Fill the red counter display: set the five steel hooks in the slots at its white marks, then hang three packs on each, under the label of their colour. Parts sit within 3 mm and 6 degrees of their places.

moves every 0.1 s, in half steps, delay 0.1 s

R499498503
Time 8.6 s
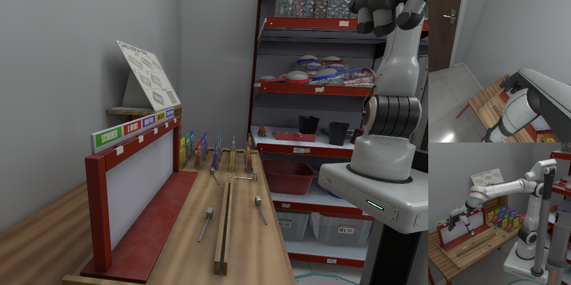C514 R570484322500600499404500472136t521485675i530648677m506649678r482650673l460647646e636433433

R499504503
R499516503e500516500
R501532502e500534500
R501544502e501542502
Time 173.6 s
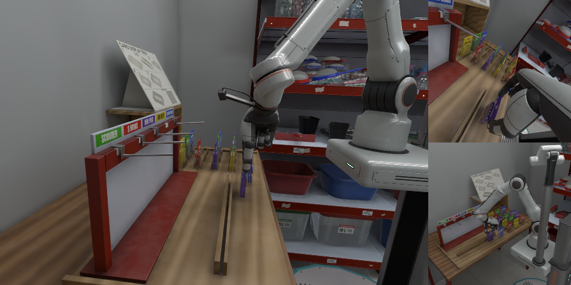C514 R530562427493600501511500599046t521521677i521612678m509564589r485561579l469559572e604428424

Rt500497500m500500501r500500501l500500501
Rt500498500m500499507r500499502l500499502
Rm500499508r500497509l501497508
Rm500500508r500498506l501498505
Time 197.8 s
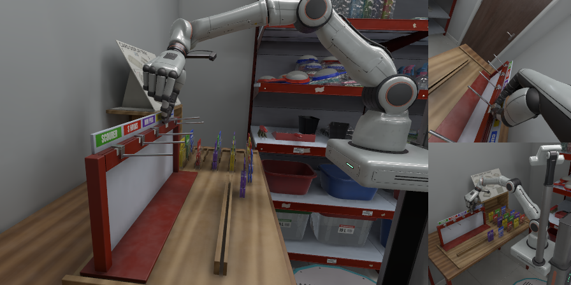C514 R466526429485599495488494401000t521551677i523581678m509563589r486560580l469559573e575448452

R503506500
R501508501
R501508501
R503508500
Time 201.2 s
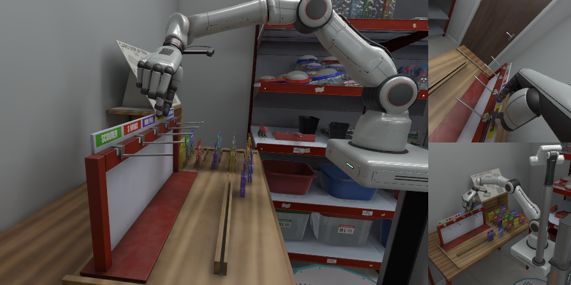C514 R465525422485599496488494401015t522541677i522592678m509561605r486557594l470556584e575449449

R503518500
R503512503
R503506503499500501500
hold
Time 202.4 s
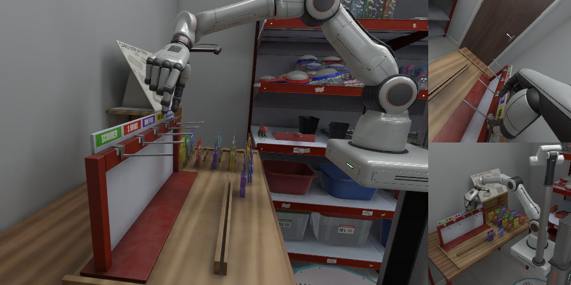C514 R475519428484599495488493401048t521519677i521614678m509562605r486557594l470556585e584439451

R593490565
R598494571
R599500572
R601504571
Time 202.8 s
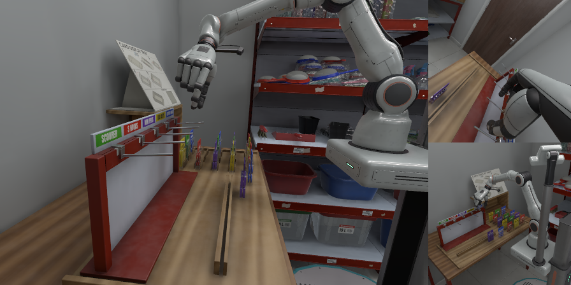C514 R495518442483598495488493401048t521519677i521614678m509562605r486557594l470556585e600428454

R598506568
R595504565
R587504559
R564502545
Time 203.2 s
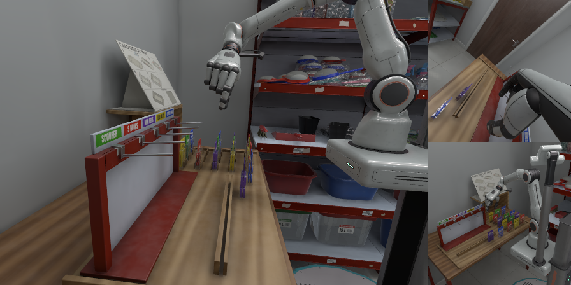C514 R515520456483598495488493401048t521519677i521614678m509562605r486557594l470556585e613423455

R542500529
R520500514
hold
hold
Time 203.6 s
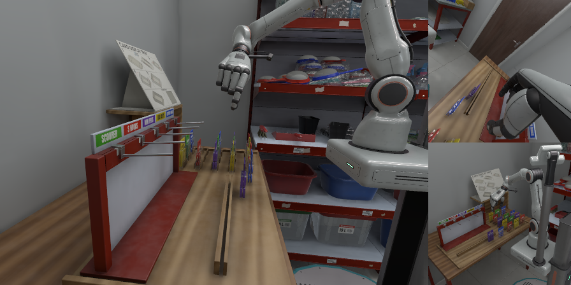C514 R521520460484599495488493401048t521519677i521614678m509562605r486557594l470556585e616422455

hold
B500501500
B501508500
B502521500
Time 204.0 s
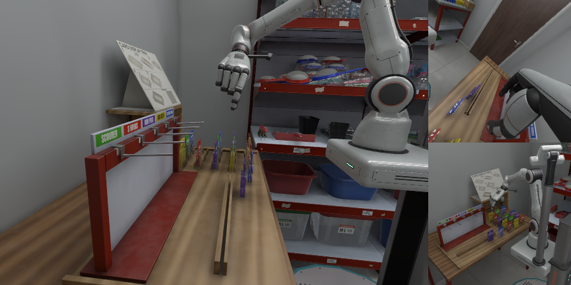C514 R521520459485599495488493401048t521519677i521614678m509562605r486557594l470556585e615422454

B504535500
B506546500
B506554499
B506556499
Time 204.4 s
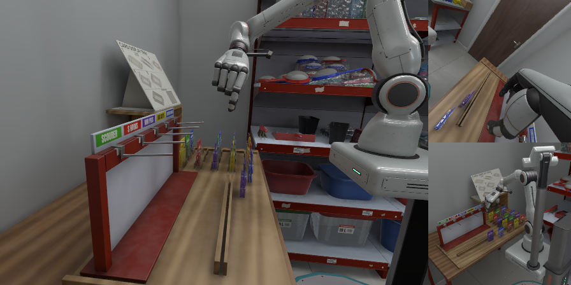C514 R516520440485599495488493401048t521519677i521614678m509562605r486557594l470556585e611422435

R504498502500500500500 B506556500
B506548500
B505538500
B503526500
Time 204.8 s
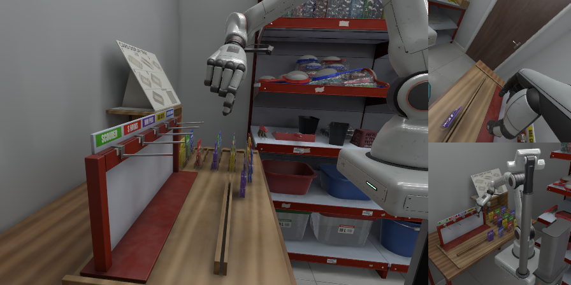C514 R512520419485599495488494401048t521519677i521614678m509562605r486557594l470556585e607422414

B501512500
hold
hold
hold
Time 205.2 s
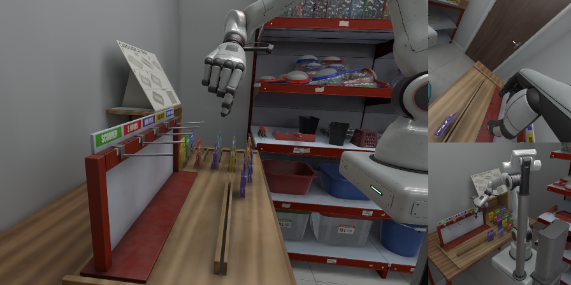C514 R512520417485599495488493401048t521519677i521614678m509562605r486557594l470556585e606422411

hold
hold
hold
R503494500500506500500
R503490500500514500500
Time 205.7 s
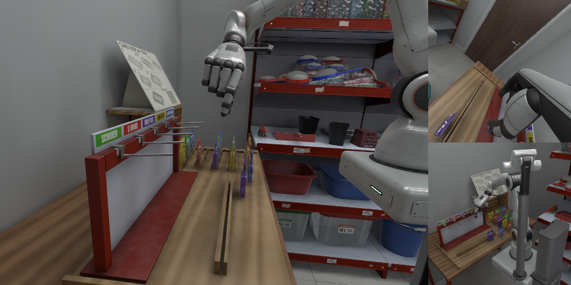C514 R512520416485599495487493401048t521519677i521614678m509562605r486557594l470556585e607422411

R505486503501528499500
R507486505500542497500
R511488509500550497500
R515492514500556497500
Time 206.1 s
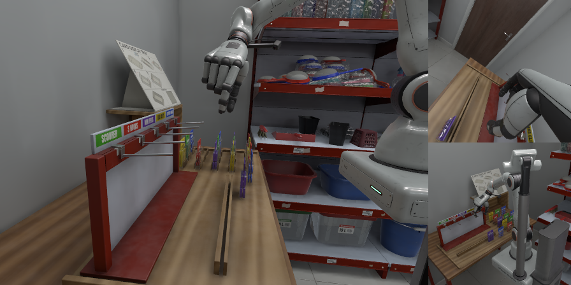C514 R512518417487599499463494407048t521519677i521614678m509562605r486557594l470556585e615419407

R520498520500560497500
R524502524500558497500
R528506528500558500500
R531510531500560500500
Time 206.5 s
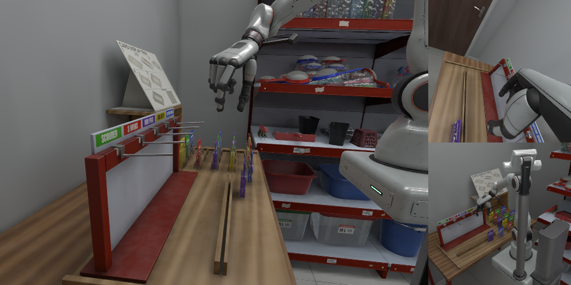C514 R517518423491600503422495437048t521519677i521614678m509562605r486557594l470556585e629417401

R529512533500558497500
R527514533500558497500
R527516533500558497500
R527518530499558499500
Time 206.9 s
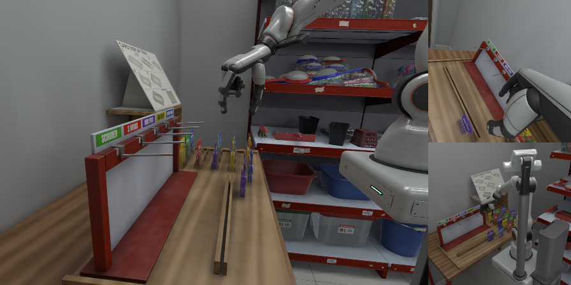C514 R523521429494600504404496472048t521519677i521614678m509562605r486557594l470556585e639417395

R523518528500554500500
R521518527501548499500
R520516525501544499500
R517514522501540499500
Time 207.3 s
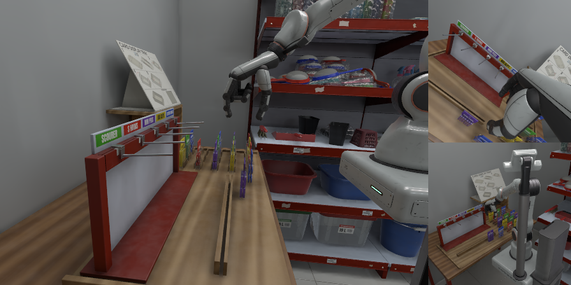C514 R528525435497600503401497512048t521519677i521614678m509562605r486557594l470556585e646418392

R515514519501536499500
R512514519501534499500
R513514518500532500500
R513514518500532500500
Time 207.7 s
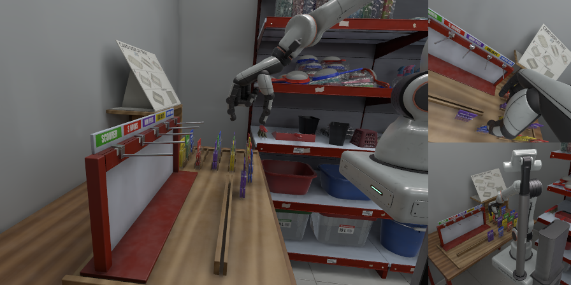C514 R531529440498600502409497541048t521519677i521614678m509562605r486557594l470556585e647418392

R512514519500532500500
R512516519500534500500
R513518518500534497500
R515518519500536497500
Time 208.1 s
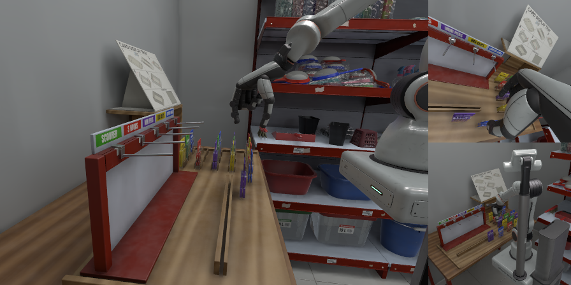C514 R533532443498600500421498561048t521519677i521614678m509562605r486557594l470556585e646418393

R513520521500540500500
R513524523501546501500
R513530526501552501500
R513534526499556501500
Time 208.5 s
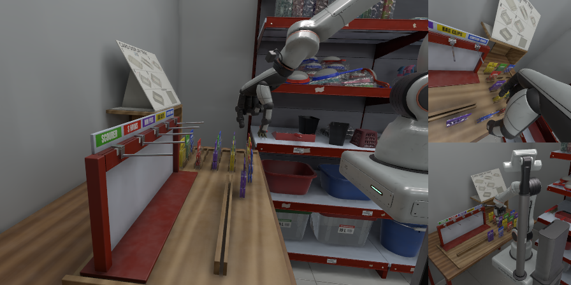C514 R536537448497600500445499583048t521519677i521614678m509562605r486557594l470556585e641417396

R513536523499558501500
R510538520501558501500
R508540515501554501500
R505540512501550501500
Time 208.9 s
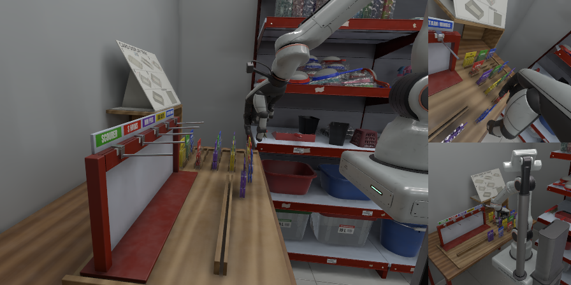C514 R539547453494600499491500600048t521519677i521614678m509562605r486557594l470556585e627417400

R503532506501536501500
R503524503500522500500
R501512501500510500500
R503504500
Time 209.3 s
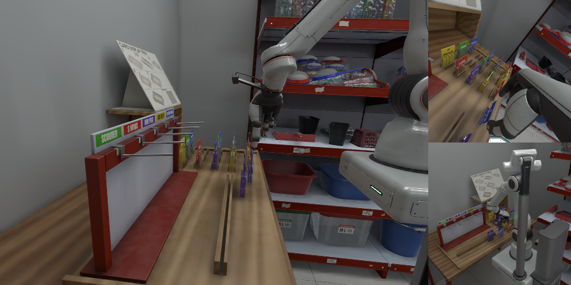C514 R539552454493600501510500600048t521519677i521614678m509562605r486557594l470556585e618418402

hold
hold
hold
hold
R500510500
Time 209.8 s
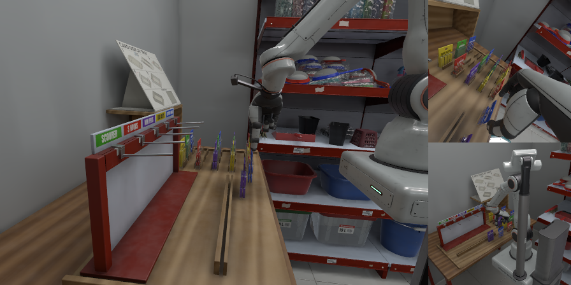C514 R539552454493600501510500599048t521519677i521614678m509562605r486557594l470556585e618418402

R500520500500498500500
R500530500
R500534500
R501530501
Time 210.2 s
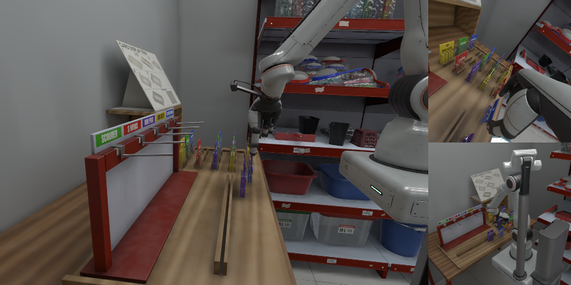C514 R539559454493600501509500600048t521519677i521614678m509562605r486557594l470556585e612419403

R501520501
R501510499
hold
hold
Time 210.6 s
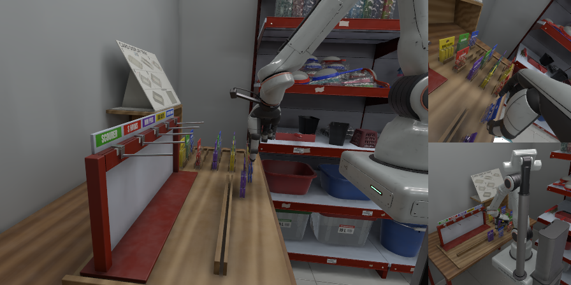C514 R539562453493600501509500600048t521519677i521614678m509562605r486557594l470556585e610420404

hold
Rt500506500i500495500
hold
Ri500495500
Rt500501500i500499500
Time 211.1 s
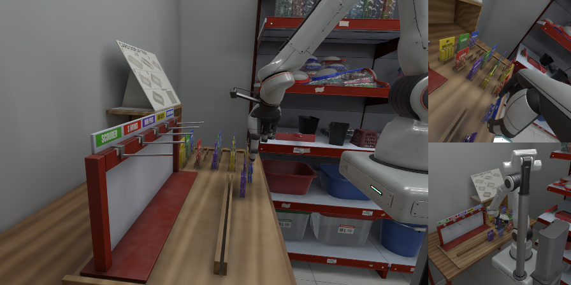C514 R539561454493600501509500600043t521522677i521611678m509562605r486557594l470556585e610420404

Rt500504500i501495500m500500499r500500498l500500498
Rt500508499i501491499m500499495r500500496l500500496
Rt500510499i501490499r500500496l501500496
Rt501512499i501489499m500500495r500500496l501501496
R501494501m500500495r500500496l501501496
R501486501r500500496
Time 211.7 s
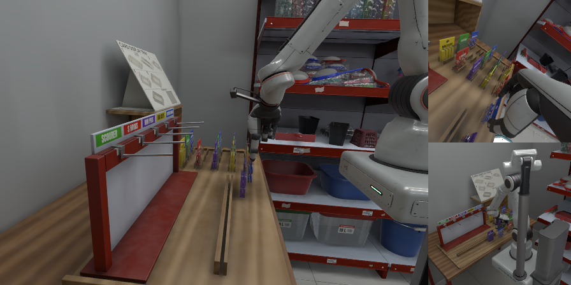C514 R539561454493600501509500600041t521523677i521610678m509561599r486557589l470556580e610420404

R500470500m500500496r500501496l500501497
R497452500m500500496r500501496l500501497
R486434496
R469424495m500501496r499501496l500501497
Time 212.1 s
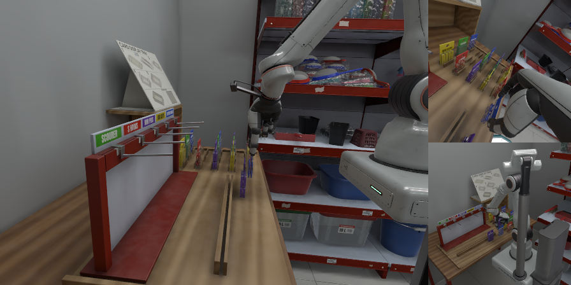C514 R538553454493600501509500600041t521524677i521610678m509561594r486558584l470558576e618418402

R446426494
R424436490
R409450488m500502498r500502498l500501498
R399462489
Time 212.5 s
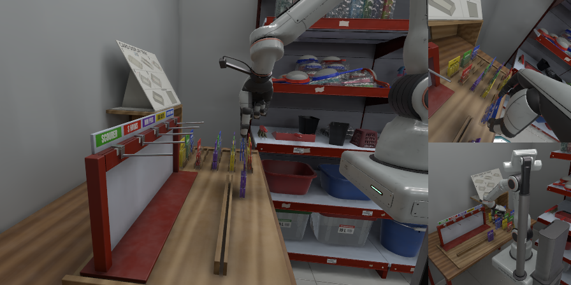C514 R524538452493600501509500600041t521524677i521610678m509562591r486558581l469559573e614419402

R401474492500502500500
R407482495
R425490497
R453494499
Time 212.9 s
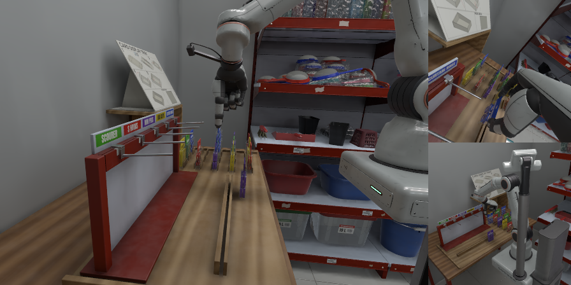C514 R503532450494600501511499599042t521524677i521610678m509564589r486560580l469560572e598424403

R479496500
hold
hold
hold
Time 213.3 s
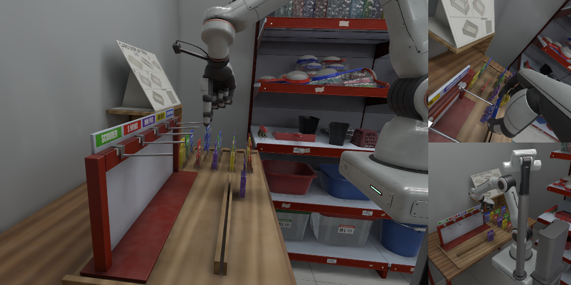C514 R498532450494600501510500599042t521524677i521610678m509564589r486560580l469560572e596425403

hold
R496500501
R489500502
R483500502
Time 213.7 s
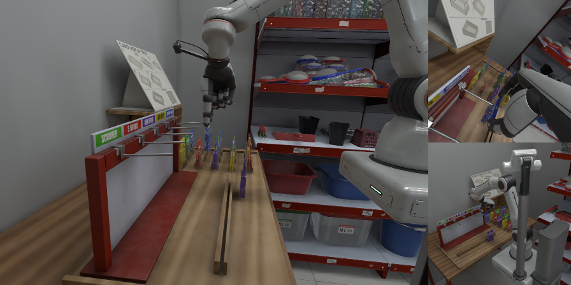C514 R497532450493600501510500599042t521524677i521610678m509564589r486560580l469560572e595425403

R477500502
R470502503
R461502505
R456504505500500503500
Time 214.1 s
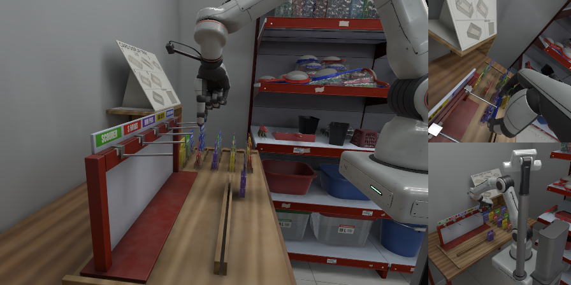C514 R491533451493600501510500599042t521524677i521610678m509564589r486560580l469560572e589429404

R452504503
R455504503
R457504503
R467504502
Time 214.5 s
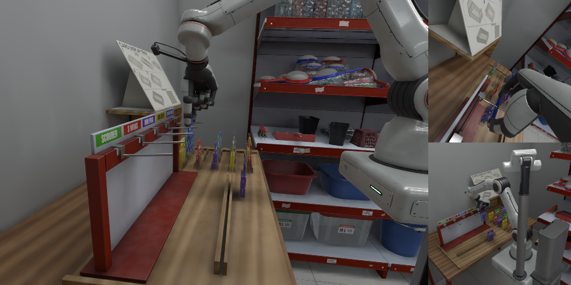C514 R479534451493600501511500599042t521524677i521610678m509564589r486560580l469560572e581434405

R479506503
R490504501
R499504501
R500500500
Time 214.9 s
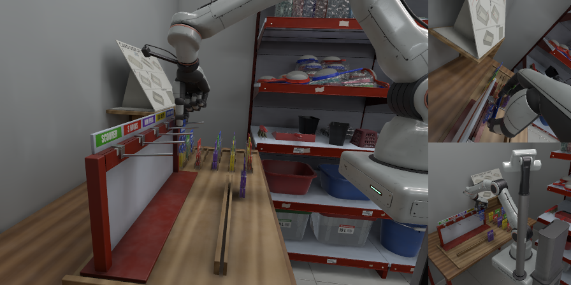C514 R476535452493600501510500599042t521524677i521610678m509564589r486560580l469560572e578436405

hold
hold
Rt501505499i501495499
Rt500499500i500499500
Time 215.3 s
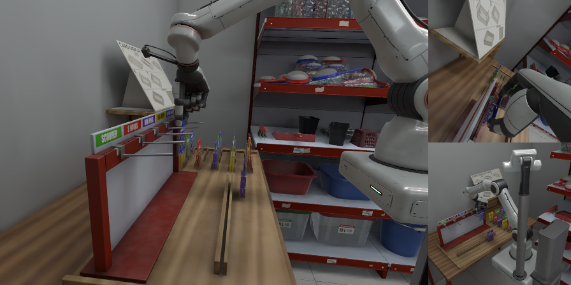C514 R476535452492600501510500599042t521524677i521610678m509564589r486560580l469560572e578436405

Ri500501500
Rt500499500i500502500
Rt500498500i500502500
Rt500497500i500503500
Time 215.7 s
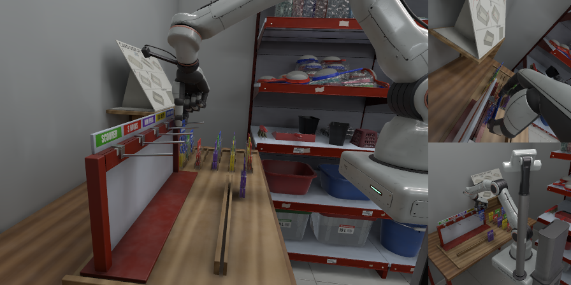C514 R476535452492600501510500599045t521522677i521612678m509564589r486560580l469560572e578436405

Rt500497500i500503500
Rt500497500i500501500m500498506r500500504l501498505
Rt500499500m500499508r500498505l500498504
Rm500499508r500497511l501497508
